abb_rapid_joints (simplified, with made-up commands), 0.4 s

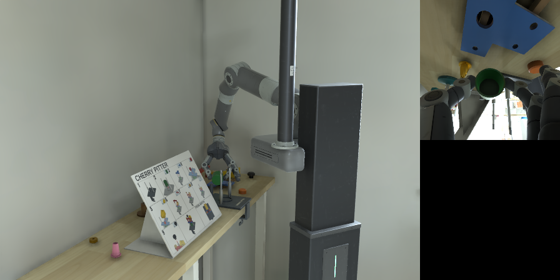R joints -13 68 -18 73 6 94 73, 571 100 76, -52 29 -80, -48 -88 0, 48, tips 0 -37 176, 30 99 175, 0 34 178, -30 100 174. Torso joints 927. Base. Camera -1246 993 654, 89 -42 -19, -43 -90 0
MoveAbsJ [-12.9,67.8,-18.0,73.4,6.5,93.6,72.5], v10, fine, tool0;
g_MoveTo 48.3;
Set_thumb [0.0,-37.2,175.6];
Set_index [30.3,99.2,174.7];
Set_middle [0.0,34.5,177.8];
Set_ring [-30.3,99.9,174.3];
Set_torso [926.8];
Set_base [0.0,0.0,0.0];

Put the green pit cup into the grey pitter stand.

MoveAbsJ [-23.1,54.0,-20.9,90.2,7.3,73.3,71.3], v200, fine, tool0;
g_MoveTo 33.5;
Set_thumb [0.0,-24.8,172.8];
Set_index [30.3,97.1,175.3];
Set_middle [0.0,16.3,173.5];
Set_ring [-30.3,94.8,176.1];
